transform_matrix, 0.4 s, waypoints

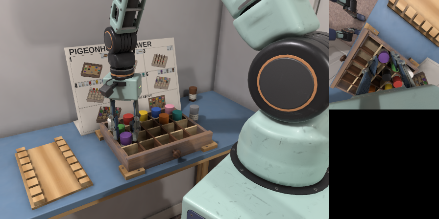R 476 -65 77, -1 0 -100, 83 55 0, 46. Camera -44 377 489, 57 -69 -44, -76 -65 2
matrix: -0.551 0.834 -0.006 0.476 0.834 0.551 0.003 -0.065 0.006 -0.003 -1.000 0.077; gripper: 0.046

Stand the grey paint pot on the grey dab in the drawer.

matrix: -0.551 0.834 -0.006 0.473 0.834 0.551 0.003 -0.093 0.006 -0.003 -1.000 0.124; gripper: 0.052
